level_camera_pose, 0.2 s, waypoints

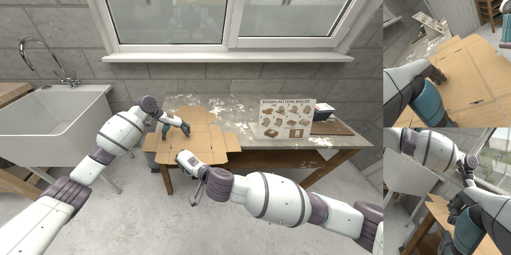R -54 570 351, -31 86 40, -53 -51 68, 0, tips 24 30 133, 29 44 90, 8 50 80. L -92 570 539, 3 100 0, -98 3 -20, 119, tips 22 11 152, 30 -130 153, 6 -130 155. Base. Head 0 43. Camera 1361, 0 68 73, 100 0 0
R486642338469586540447449568000t500500500i500500500m500500500 L477642385503600500402503480119t500500500i500500500m500500500 B500500500 E500500

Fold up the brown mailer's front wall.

R485650340468586541448448568000t500499500i500502496 L477645385501600498402501479118t500497500m499500501
